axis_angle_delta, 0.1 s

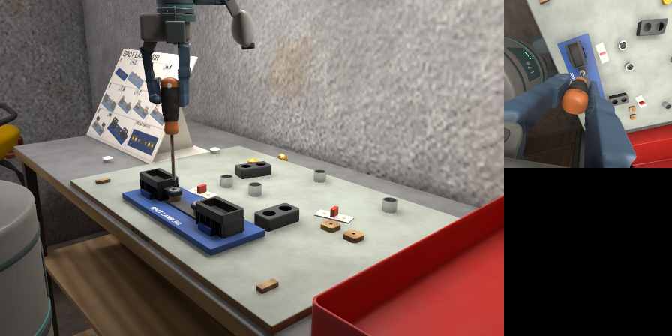R 419 -98 221, 0 0 -100, 80 -61 0, 31. Base. Camera -69 -811 362, 65 70 -30, 73 -68 0

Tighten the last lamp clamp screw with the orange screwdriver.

position: 0.2 -0.5 -0.1; rotation: -0.03 -0.02 -1.00 11.5; gripper: 2.1
base: 0.0 0.0 0.0
